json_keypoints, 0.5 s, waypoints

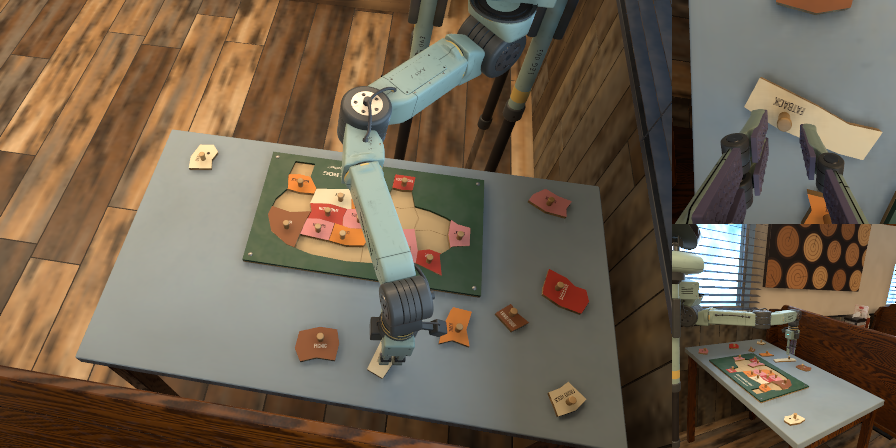R 843 -124 63, -1 0 -100, -99 -14 1, 27. Base. Camera 1175 -182 1069, -51 -8 -86, -16 99 0
{"arm": {"points": [843.5, -123.6, 182.6, 866.3, -120.5, 62.4, 819.3, -127.3, 62.7]}, "base": [0.0, 0.0, 0.000]}

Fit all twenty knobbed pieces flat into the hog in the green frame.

{"arm": {"points": [842.6, -125.4, 159.1, 865.9, -121.9, 39.0, 818.9, -128.8, 39.1]}, "base": [0.0, -0.1, 0.000]}
